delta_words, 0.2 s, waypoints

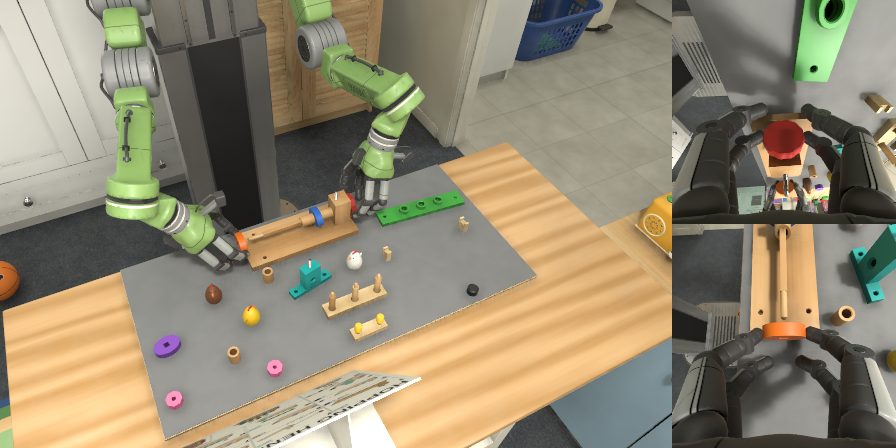R -193 824 661, 50 83 25, 44 1 -90, 43, tips 18 -29 147, 18 30 147, -18 21 145, -18 -20 145. L 63 817 782, -27 95 -19, 40 -7 -91, 36, tips 18 26 147, 18 -26 146, -18 -30 147, -18 30 147. Base. Camera 869, 2 75 66, 100 -2 0

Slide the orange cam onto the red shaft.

R right 9 away 6 tipaway 0 close 15t500507498i500489498m500499500r500501500 L right 0 tipaway 0 open 1t500500500i500500500m500540483r500460483 B500500500
